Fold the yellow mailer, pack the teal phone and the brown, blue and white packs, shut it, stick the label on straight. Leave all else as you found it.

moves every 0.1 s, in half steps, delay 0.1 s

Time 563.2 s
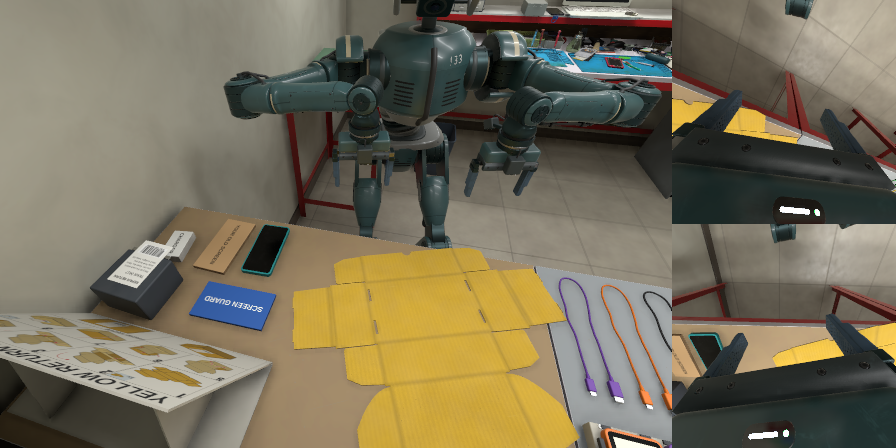C545 R511619405500600500600500500110e443577434 L591624398499600499600501501110e661581422

hold
B504501494
B516502480
B530503462
B543504447
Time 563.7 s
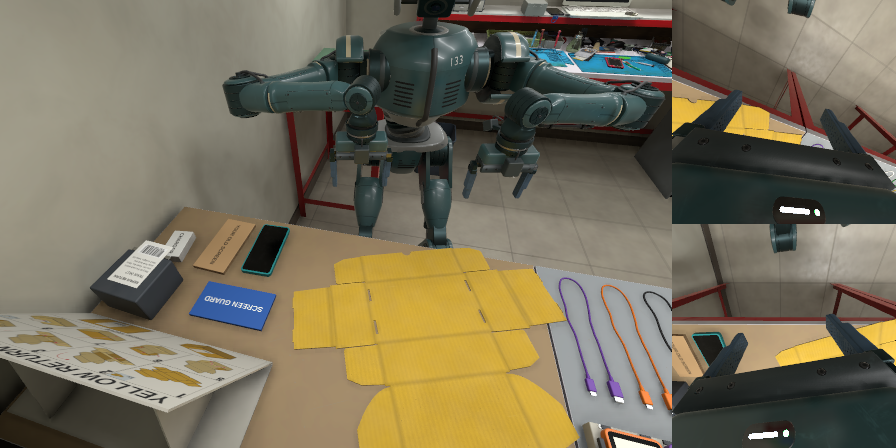C545 R508618404500600500600500496110e442577435 L588624394499600499600501497110e659581418

B550504438
B550504438
B544504445
B533503459
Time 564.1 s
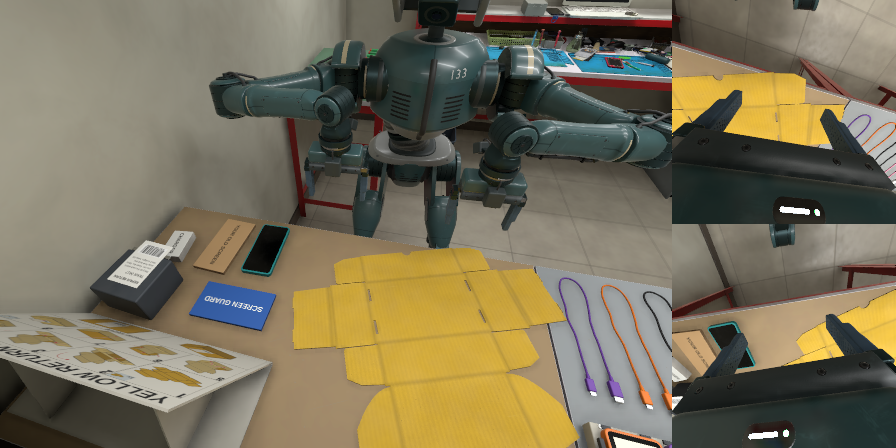C545 R494619393500600500598500479110e434577436 L570624370499600500598501480110e646581383

B518502477
hold
hold
hold
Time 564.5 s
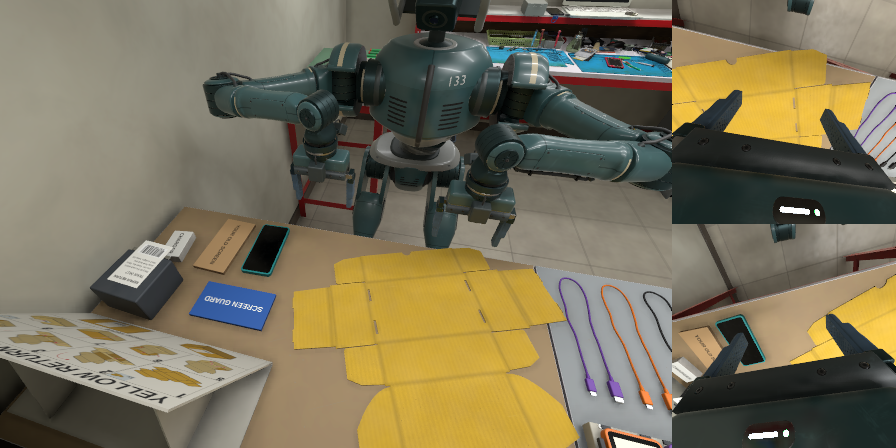C545 R488619391500600500596500473110e430577437 L563624363499600500597500474110e637581367

hold
hold
hold
R529512462500494500460 L513512502500490500460
R558524422500486500500 L523522504500480500460
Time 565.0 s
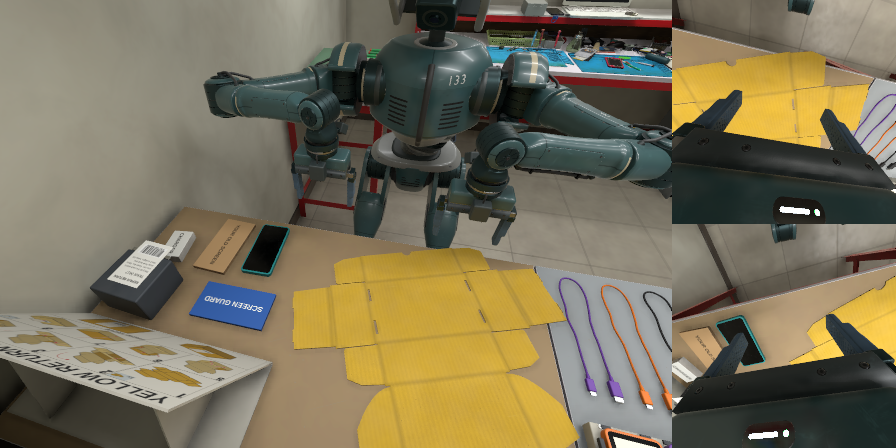C545 R489619391500600500596500474110e430577437 L563624363499600500597501474110e637581368

R575532402500482500500 L529530505500476500460
R573532402500482500500 L529528505500476500460
R569530405498484500500 L525528505500478500460
R571530403498484500500 L523528504500480500460
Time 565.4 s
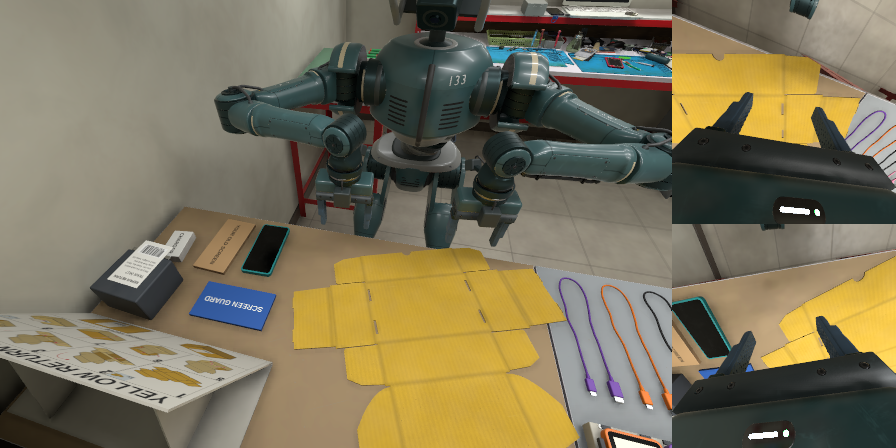C545 R502624373500600501599500484081e443579418 L569629364500600499599500490078e643583370

R573530402498482500500 L521530504502482500460
R573530402498482500500 L519532504502484500460
R571530403498482500500 L517532503500486500460
R569532405498484500500 L515530503500490500460
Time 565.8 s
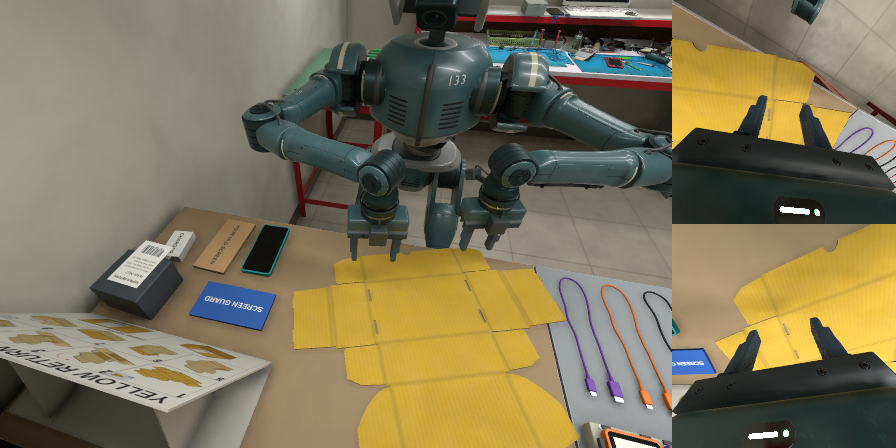C545 R516630353500600501600500496070e461581403 L573636365500600500600500503042e647586372

R563540413498484500500 L509528502500494500467
R553548427498486500500 L502528502
R532560455 L500528500
R513564481 L502526500
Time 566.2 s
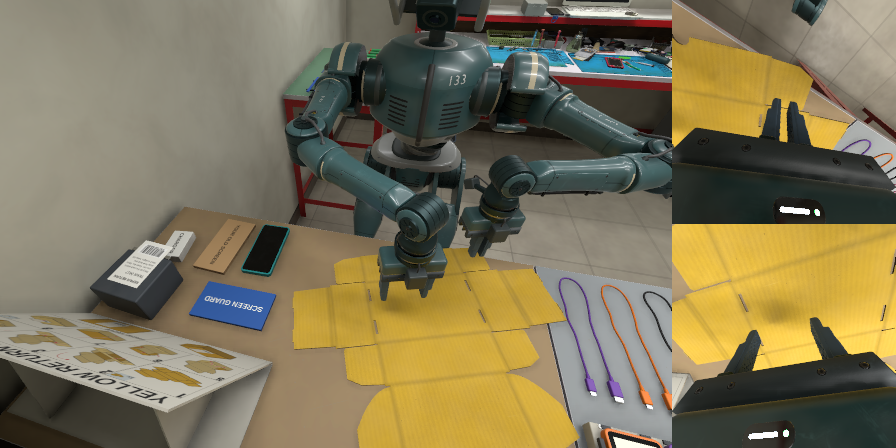C545 R529638335500600501600500508070e484584395 L575642365500600500600500508006e649589374

R501544496 L500518500500498500500
L500506500
R500502498
hold
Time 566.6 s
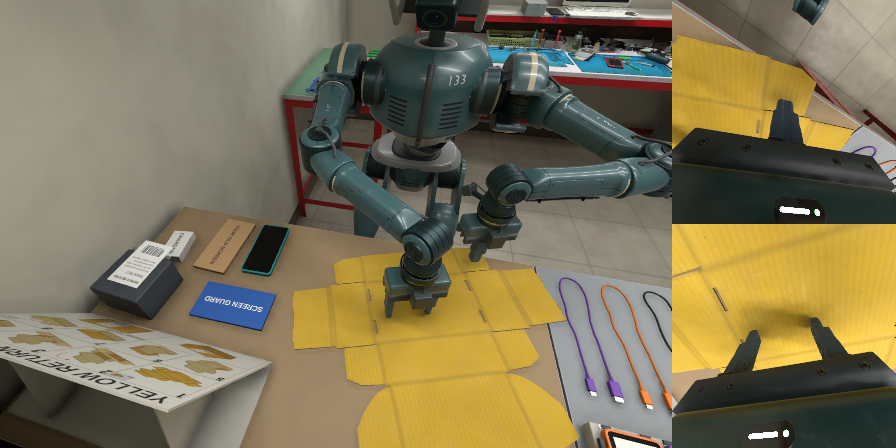C545 R531646333500600500600500508070e488589394 L575646365500600500600500509000e650591374

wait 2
R504506497 L500516502
R505514495 L502532502
R506520497 L502534502
R502518500 L500524500
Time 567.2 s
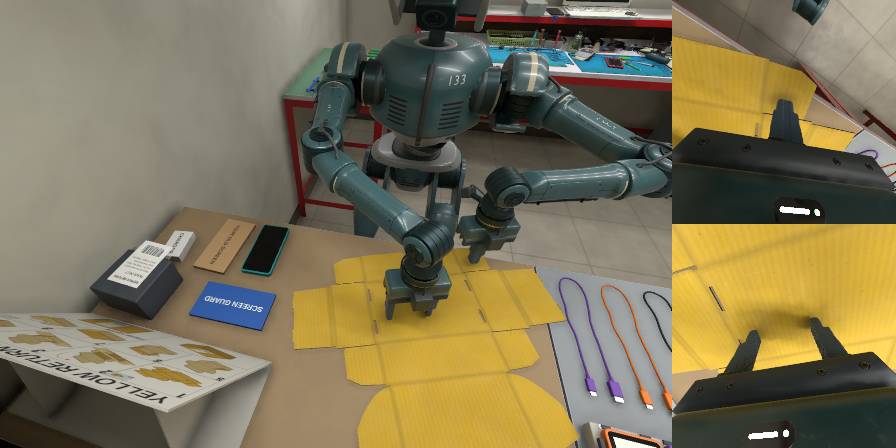C545 R532648332500600500600500508070e489589394 L576649365500600500600500509000e650592374

R500514500
hold
hold
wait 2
R489514518500504502500 L499512504500506500500
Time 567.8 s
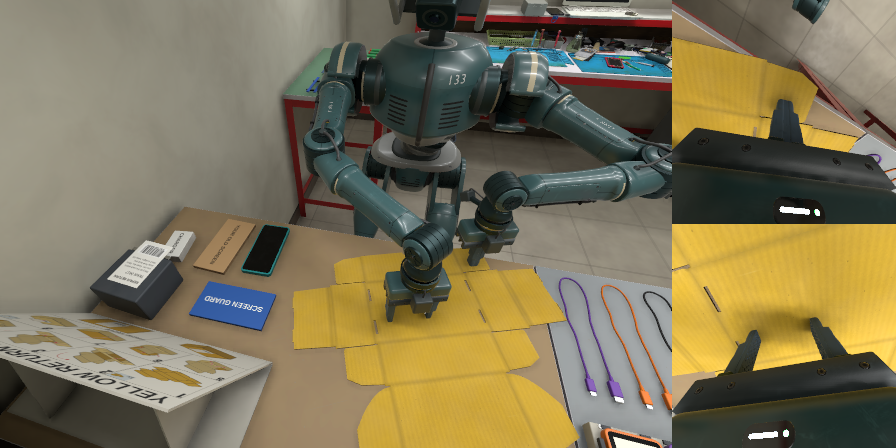C545 R532649332500600499600500508070e490590394 L576650365500600500600500509000e650593374

R477514537500512502500 L499512506500514500500
R470514557502518502500 L502512510502518500500
R471514563504520501500 L506512511502520500500
R476514566504522501500 L510512510502522500500
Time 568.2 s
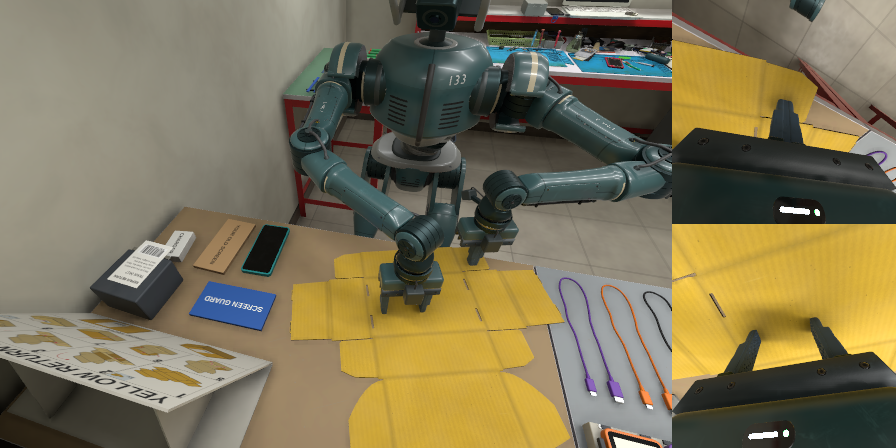C545 R529649337500600498600500501070e480590396 L576650366500600499600500502000e650593374

R476514566504522499500 L511512506502524498500
R469514561504522499500 L502512498502524498500
R461514552504522499500 L488512492502522498500
R455514541504520501500 L475512487500518500500
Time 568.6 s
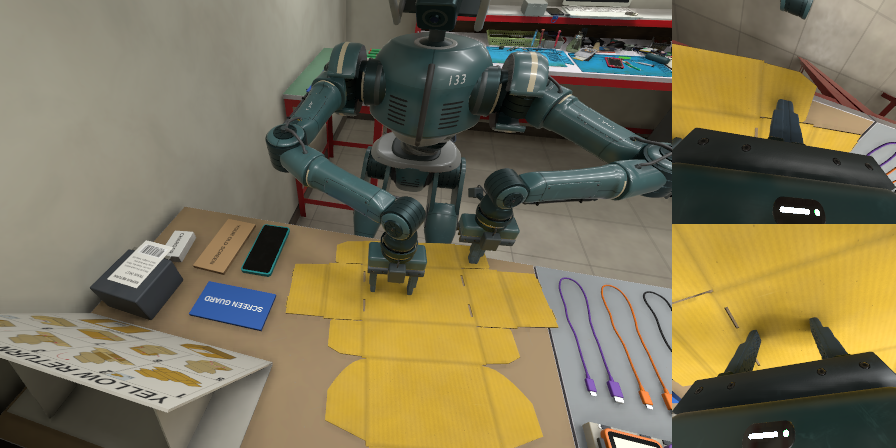C545 R524649349500600499599500486070e468591400 L577650367500600500599500486000e651592375

R455514531502516500500 L468512484500514500500
R469514518502510500500 L475512488500510500500
R485514509
L495512497
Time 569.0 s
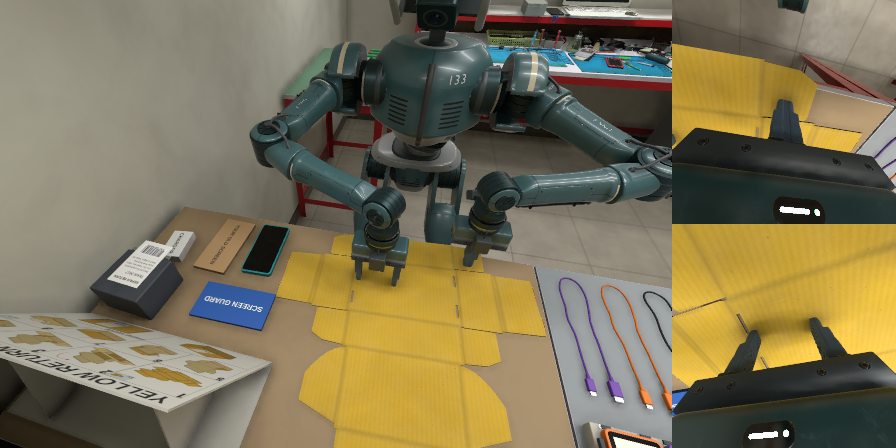C545 R517649355500600498597500475069e460591405 L572650365500600499597499475000e646593372

hold
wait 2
R495516505
R495516517 L498510502
R495516529 L499510506
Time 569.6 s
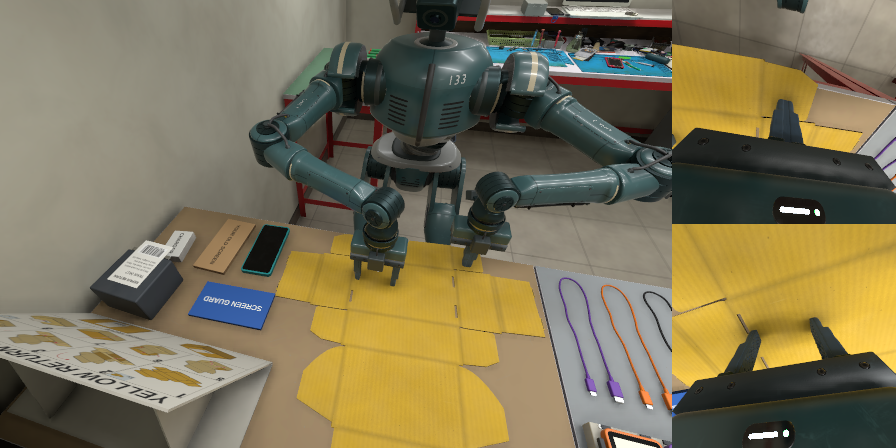C545 R517649355500600499597500475070e460591405 L572650365501600500597499475000e646593372

R495516538 L498510511
R495516540 L498510513
hold
R497516517
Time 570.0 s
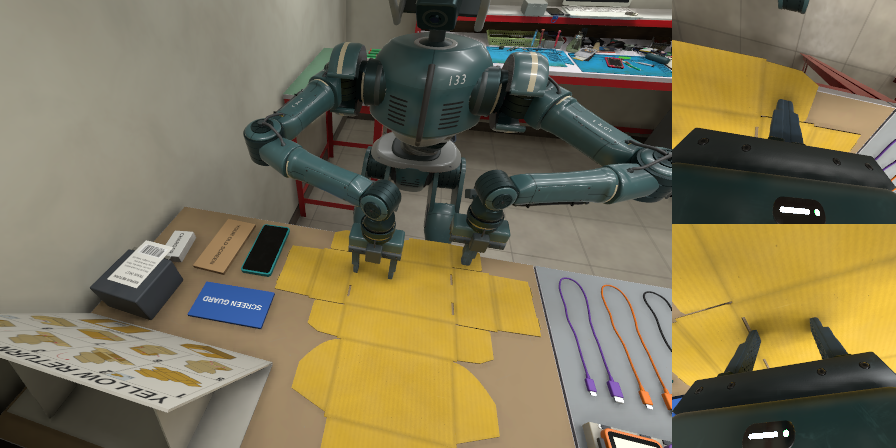C545 R516649361500600498597500475070e457591407 L572650366500600499597500475000e646593372

L499510504
hold
hold
R499506504 L499506504
R500496500 L498498509500500500500
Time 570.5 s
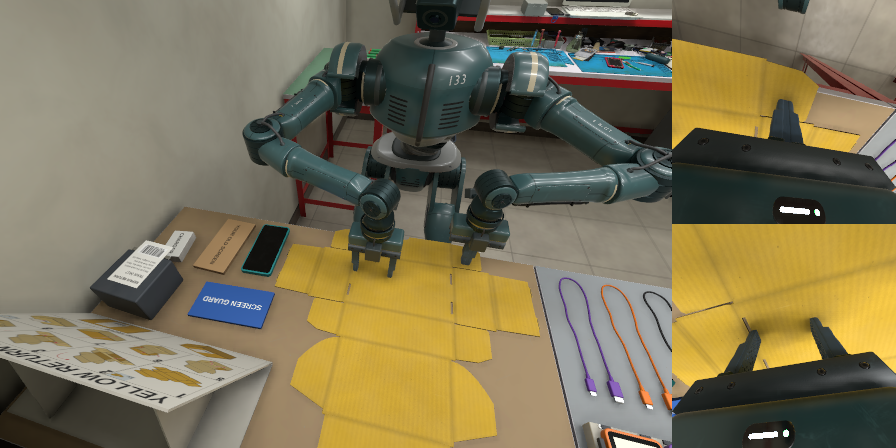C545 R516649361500600498597500475070e456591407 L572650366500600499597500475000e646593372

R500488498 L484484532489498504500e493490495
R501482494 L466470555475498507500e477488486
R503488475500498500500 L450476577469498508500e446494474
R507500454500496500500 L441496583469500508500e414512468
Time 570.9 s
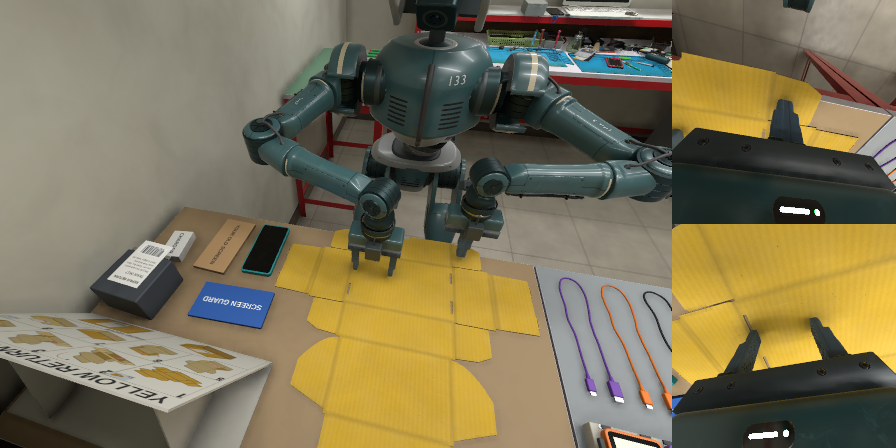C545 R516647361500600500597500475070e456590407 L569647372498600491597500475000e644591371

R507512462 L436512582469500508500
R503518485 L436522571469498508500
R500528500 L446546537473498507500
R498532500 L459562500479498506500
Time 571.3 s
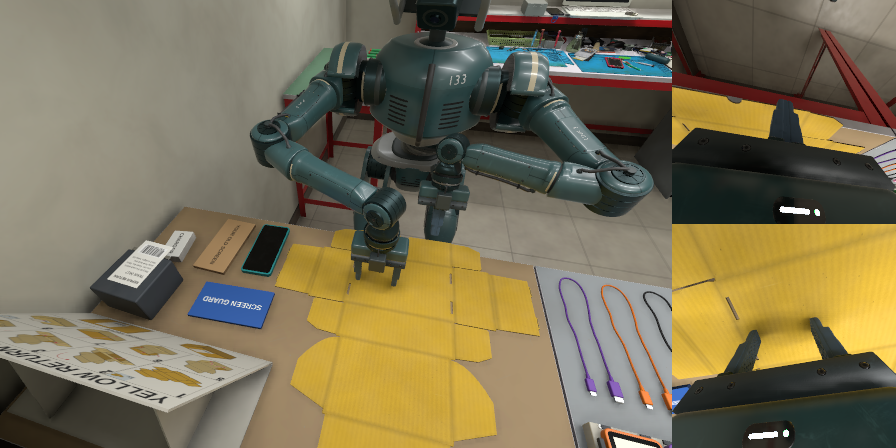C545 R517649354500600500597500477070e461590404 L556648389493595468597499476000e622596365

R498528500 L477540478489500504500
R498530502 L487504474
L495474476
L497464484
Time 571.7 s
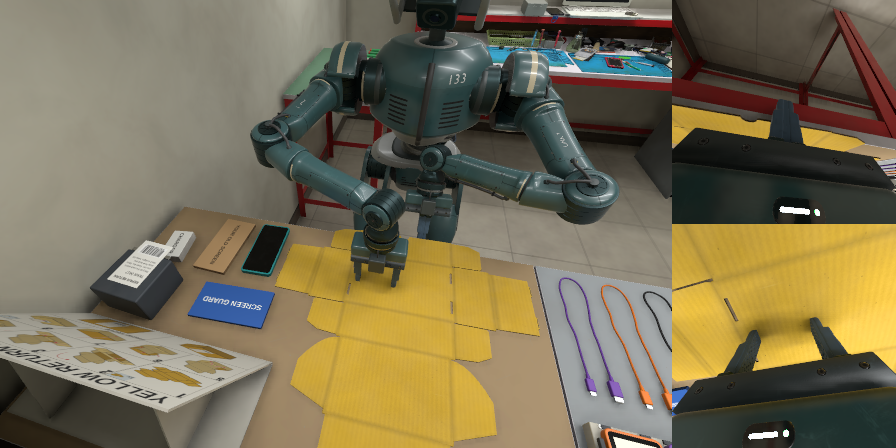C545 R517649354500600499597500477070e461591404 L550655387490590459597500477000e615600365

L497456482
L495450474
L492448461
L492450449
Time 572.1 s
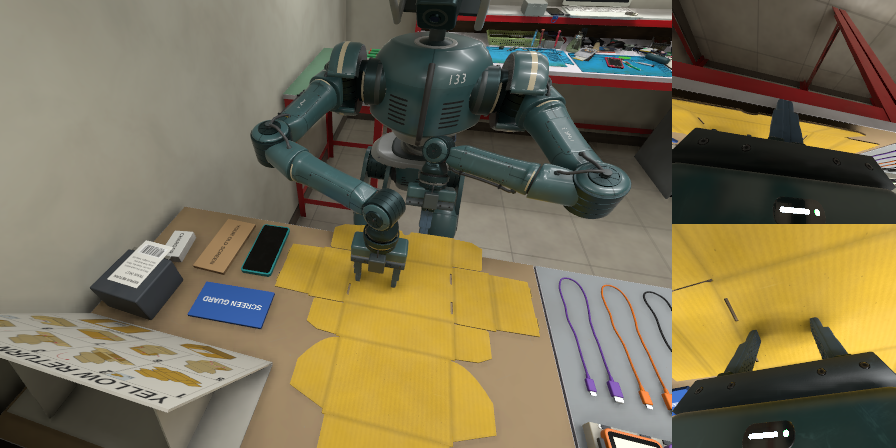C545 R517649354500600499597500476070e461591404 L550647385490591460597500476000e616595364

L494456436
L497466429
L498482425
L497494423
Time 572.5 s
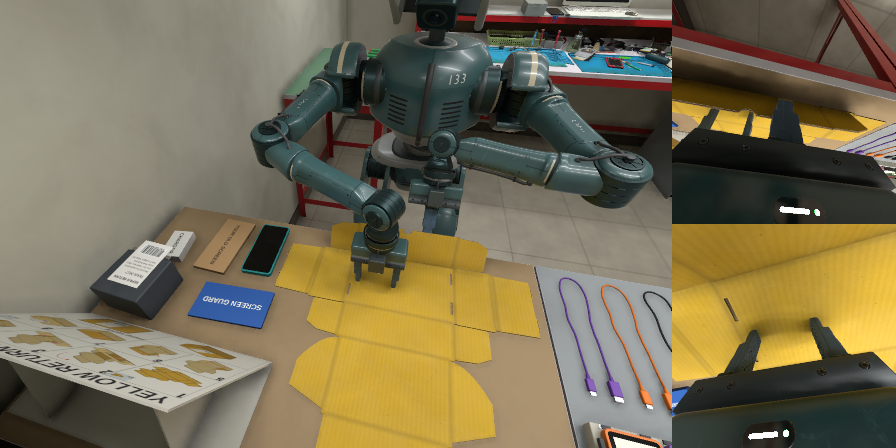C545 R517649354500600499597500476070e461591404 L548638374490591459597500476000e621588364

L492506426
L492516436
L494518460
L501508485
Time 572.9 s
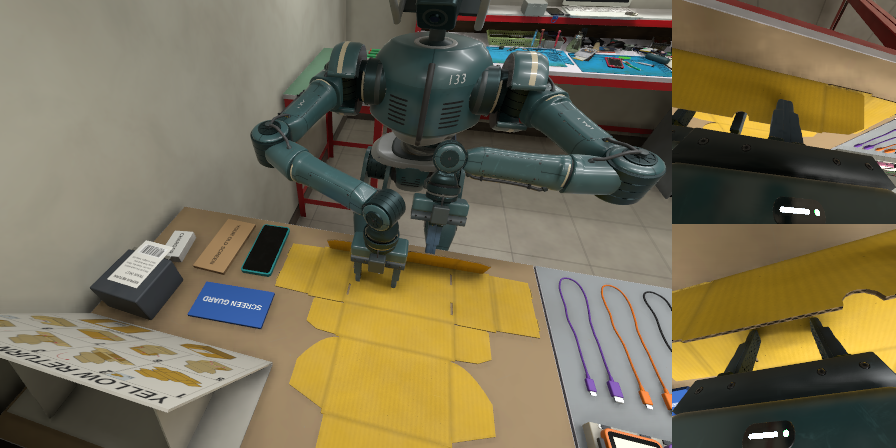C545 R517649354500600499597500476070e461591404 L547638361490591459597500476000e625587364

L512494520
L525486546
L531494557
L531506553
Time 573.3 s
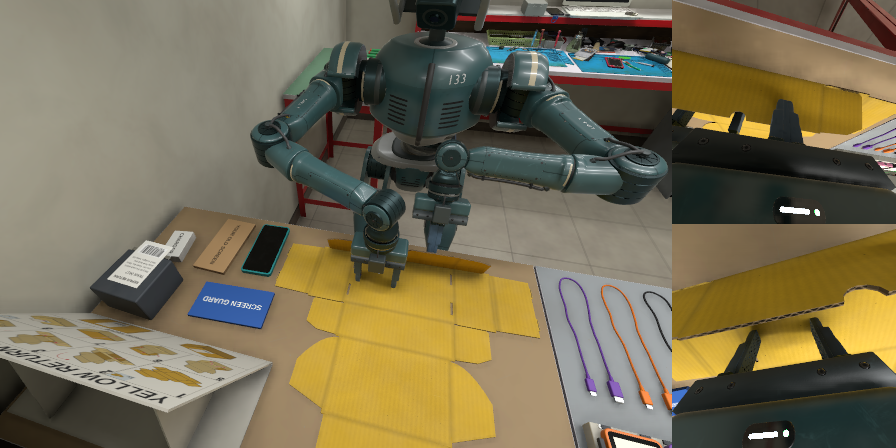C545 R517649354500600499597500476070e461591404 L549637364490591459597500476000e626587365

L530516551
L535518546
L562516527514498497500
L586514504525498493500
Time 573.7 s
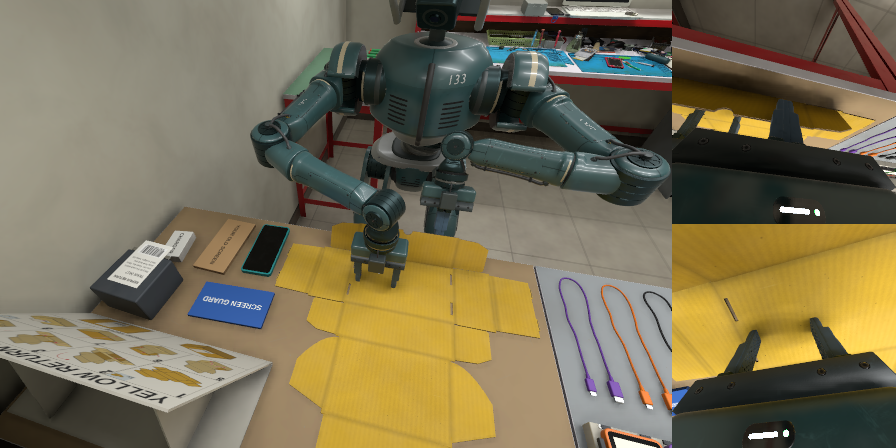C545 R517649354500600499597500476070e461591404 L556639375490590459597500476000e629589365

L596514481531500492500
L584516472529502492500
L552510476520500496500
L518504488
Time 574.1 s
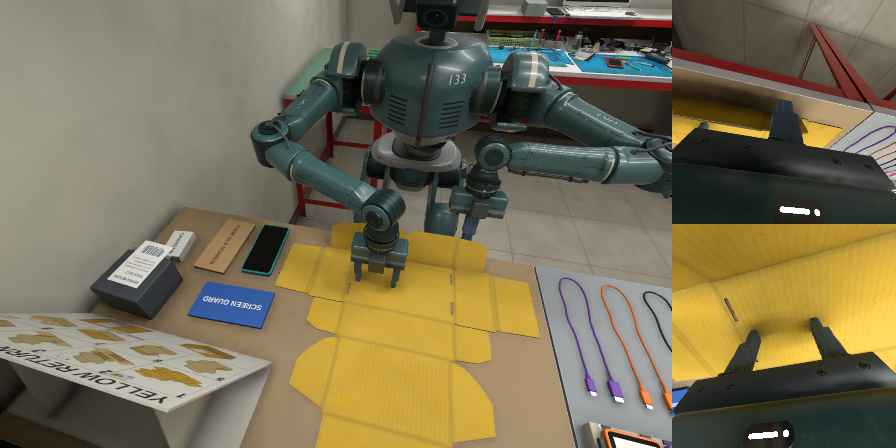C545 R517649354500600499597500476070e461591404 L574642374494597476597500476000e651588374

L502502498
hold
hold
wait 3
L499502496
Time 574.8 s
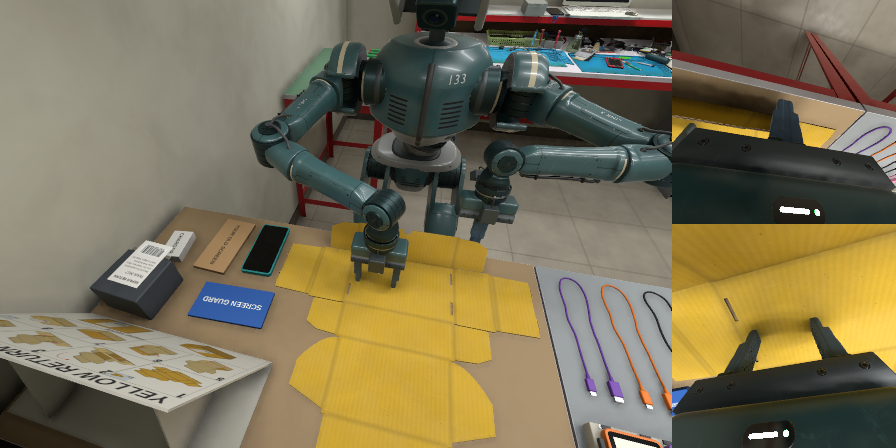C545 R517649354500600499597500476070e461591404 L577643373495598479597500477000e654587376

L499504494
hold
hold
hold
L495488473
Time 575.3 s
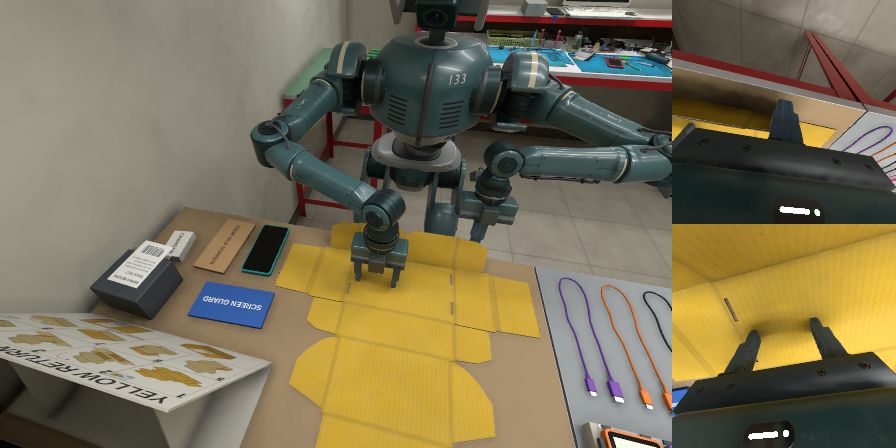C545 R517649354500600499597500476070e461591404 L576643372495598479597500477000e654588376

L492476447498502500500
L489474435
L487482441
L482488447
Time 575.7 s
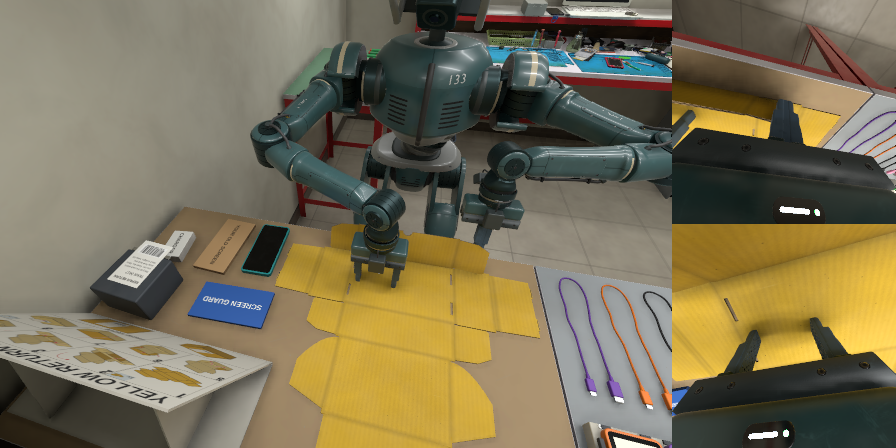C545 R517649354500600499597500476070e461591404 L575639364494597478597500476000e653586376

L474492452
L463494458
L455496468
L450500483498500500500
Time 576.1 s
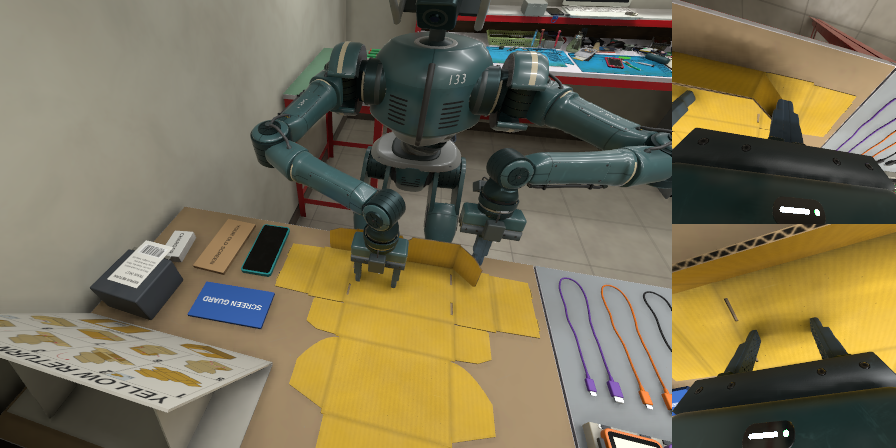C545 R517649354500600499597500476070e461591404 L570637355494598479597500476000e648585372

L449504498
L449508512
L452512524
L456520537
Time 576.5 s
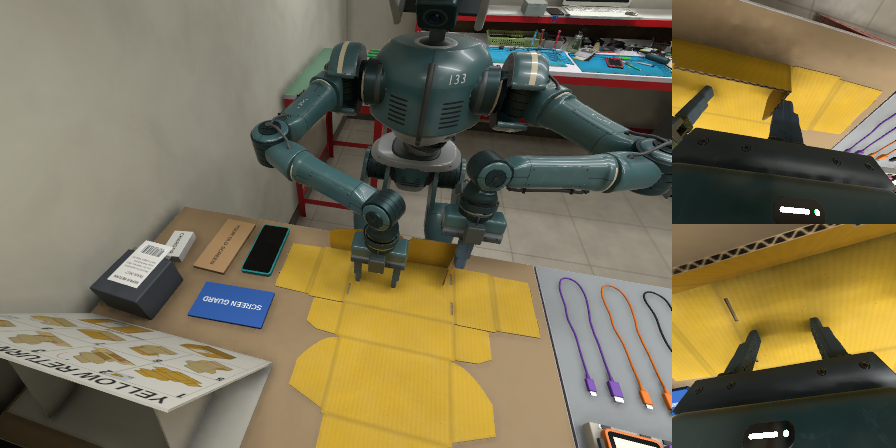C545 R517649354500600499597500476070e461591404 L560637354494597478597500476000e638586368

L464526546
L478530543
L490532532
L491530518
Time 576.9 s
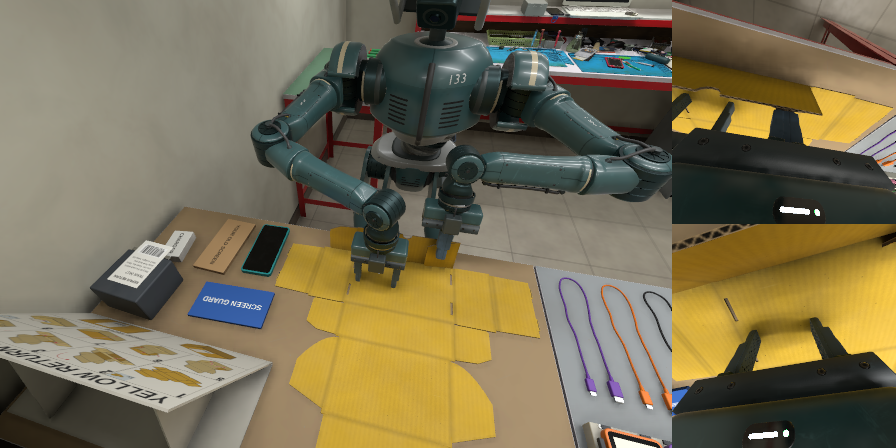C545 R517649354500600499597500476070e461591404 L553639362494597477597500476000e630587366

L494528509
L506502478
L521476459
L538470452
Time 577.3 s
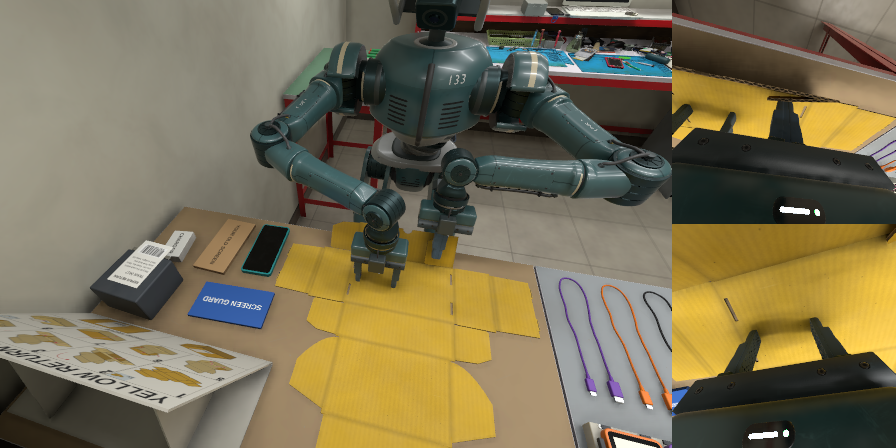C545 R517649354500600499597500476070e461591404 L553642363494597478597500476000e630589366

L556474461
L570480482
L573488500502500500500
L571502478507500497500
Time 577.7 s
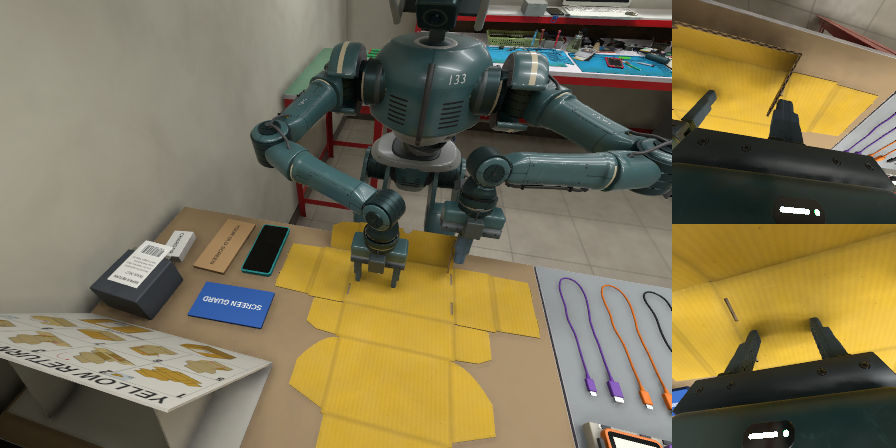C545 R517649354500600499597500476070e461591404 L563636356494597478597501476000e641585369

L562514441513500495500
L534520410515500495500
L506520395515500495500
L493520389513500495500
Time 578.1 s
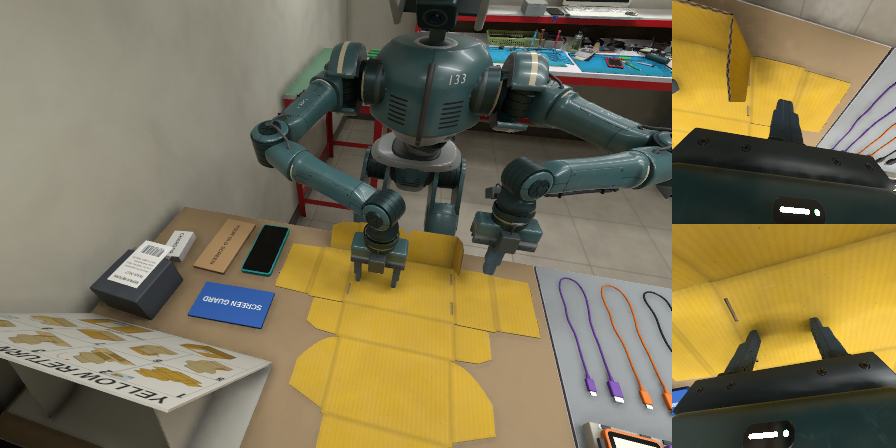C545 R517649354500600499597500476070e461591404 L576637347496599485597500476000e650585374

L491520388513500495500
L491522388513500495500
L490526394514500497500
L491540424508500498500
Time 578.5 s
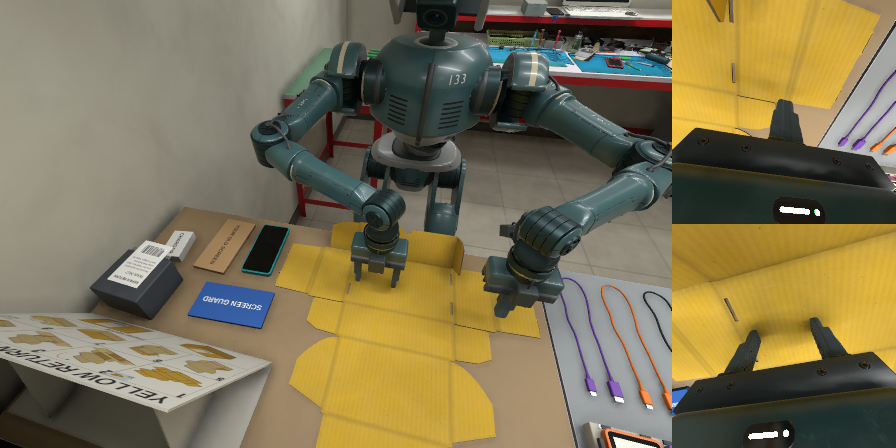C545 R517649354500600499597500476070e461591404 L574641324499600496597500476000e637587368

L494552458
L497550482500500498500
L497538494
L498520498
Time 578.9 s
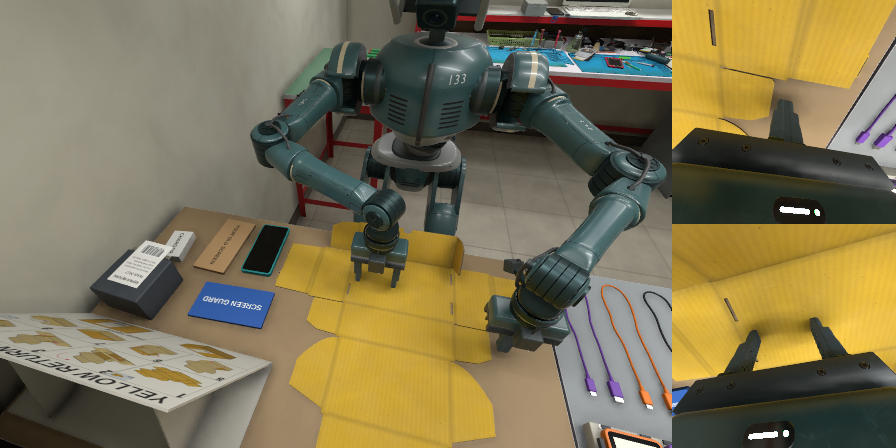C545 R517649354500600499597500476070e461591404 L574649313500600500597500476000e627590365

L500510498
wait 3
L494506501
L491502506
L483502507
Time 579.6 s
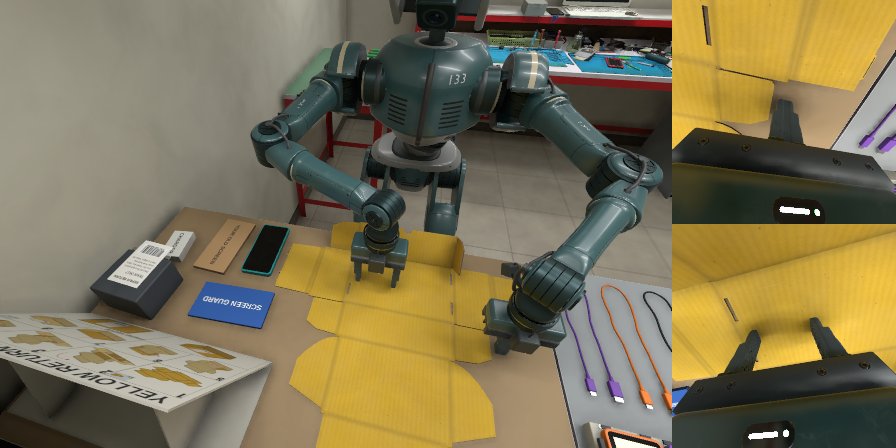C545 R517649354500600499597500476070e461591404 L573651313500600499597500476000e627591365

L481502506
hold
hold
hold
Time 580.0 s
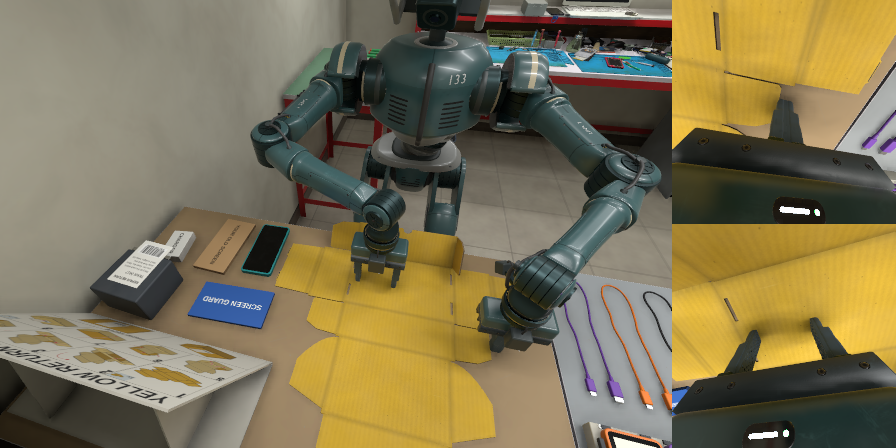C545 R517649354500600499597500476070e461591404 L571651315501600499597499476000e626591365

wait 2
L490496500
L490490500
L490484500
L488480500
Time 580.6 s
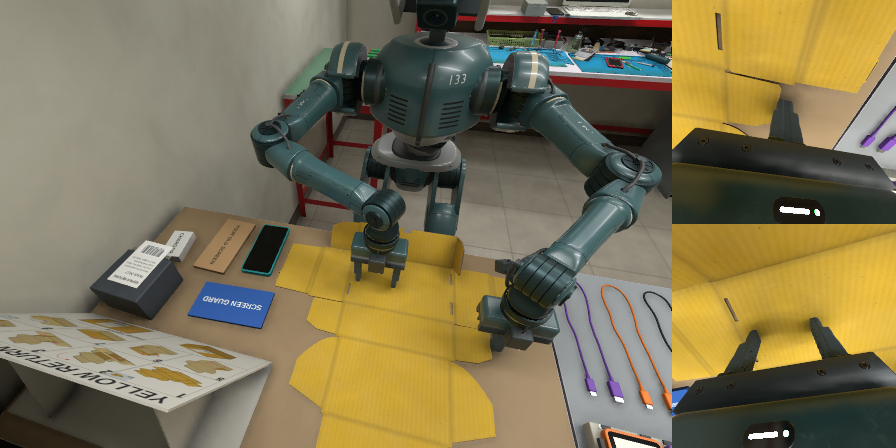C545 R517649354500600499597500476070e461591404 L571649315501600499597499476000e626591365

L486476501
L484474501
L482474501
L478476502
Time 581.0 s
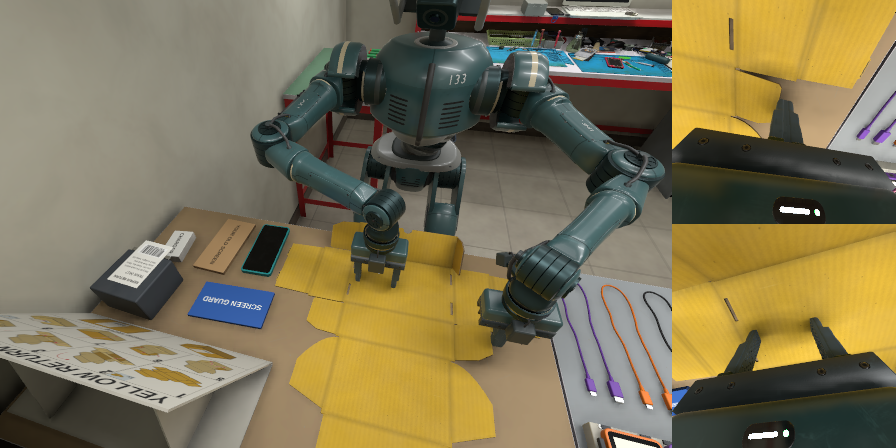C545 R517649354500600499597500476070e461591404 L570644315501600500597499476000e625588365

L476478505
L478482504
L496494499
L515512493
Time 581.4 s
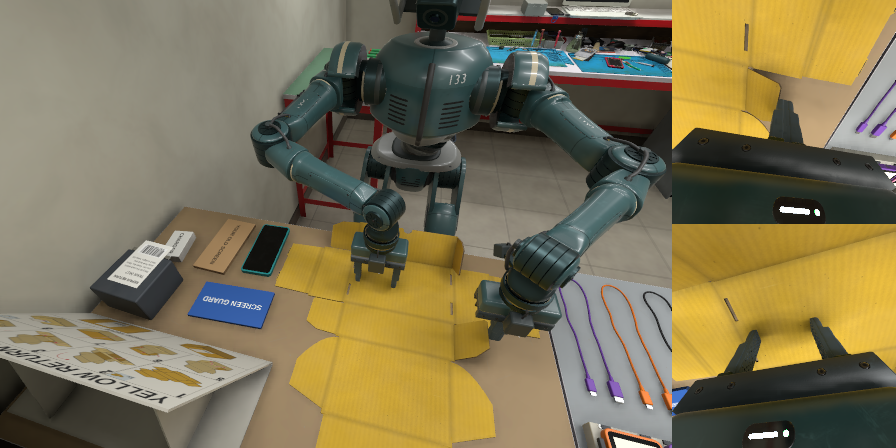C545 R517649354500600499597500476070e461591404 L567639316501600499597499476000e624586364

L527544491
L523564492
L504546497
L484506503
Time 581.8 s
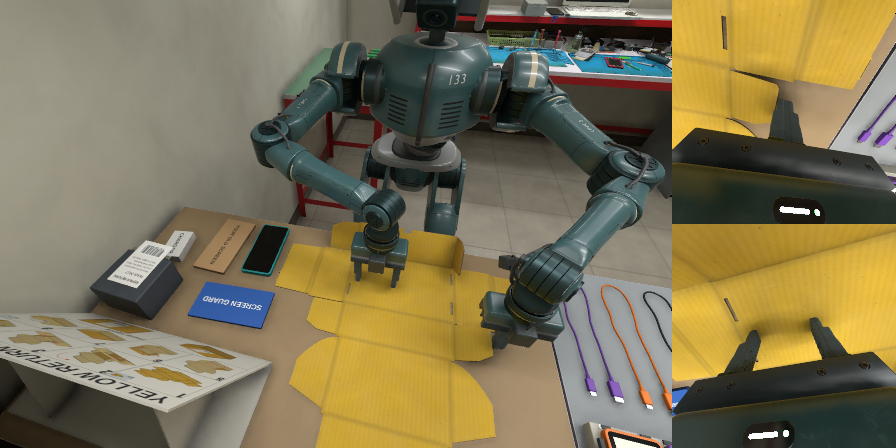C545 R517649354500600499597500476070e461591404 L572648314500600500597500476000e626589365

L469470506e485476495
L459456508e476470492
L445454513e466480492
L436464514e462486495
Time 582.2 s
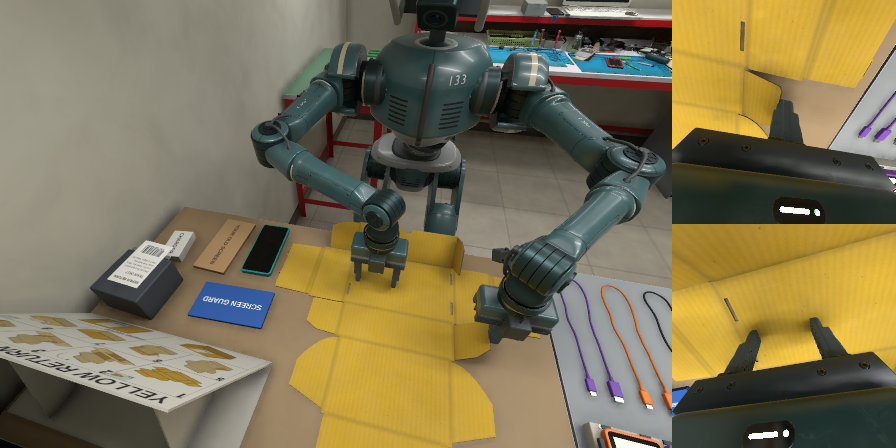C545 R517649354500600499597500476070e461591404 L567641316501600499597499476000e624586364

L426482516503502507500
L426496516504500511500
L430506516505500513500
L434520515503500514500
